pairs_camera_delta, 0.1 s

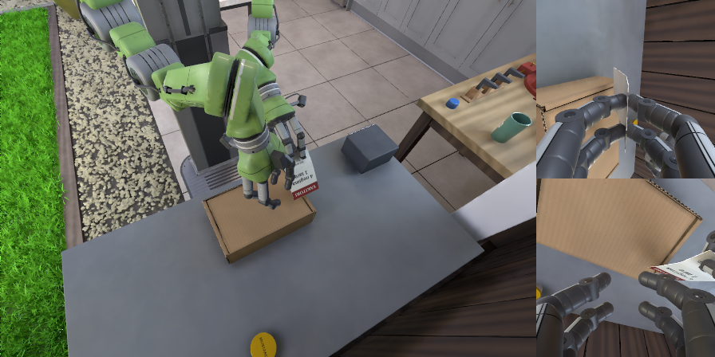R 14 25 529, 26 59 77, 54 -75 39, 28, tips 19 -22 146, 18 22 147, -18 22 147, -18 -22 146. L 64 -53 608, 39 92 6, 27 -5 -96, 0, tips 18 7 146, 18 -5 146, -18 -6 145, -18 6 146. Base. Camera 1449, 2 -53 -85

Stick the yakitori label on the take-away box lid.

R: position x=-1 y=-1 z=+0 rotation rx=-0.1 ry=+0.0 rz=+0.0 grip=-1 thumb thumb_x=+0 thumb_y=+0 thumb_z=+0 index index_x=+0 index_y=+0 index_z=-1 middle middle_x=+0 middle_y=+0 middle_z=+0 ring ring_x=+0 ring_y=+0 ring_z=+0 | L: position x=-1 y=-1 z=+0 rotation rx=-0.1 ry=+0.0 rz=+0.0 thumb thumb_x=+0 thumb_y=-8 thumb_z=-4 index index_x=+0 index_y=+10 index_z=-4 middle middle_x=+1 middle_y=+8 middle_z=-3 ring ring_x=+1 ring_y=-14 ring_z=-7 | base forward=+10 left=-50 turn_left=+0.0
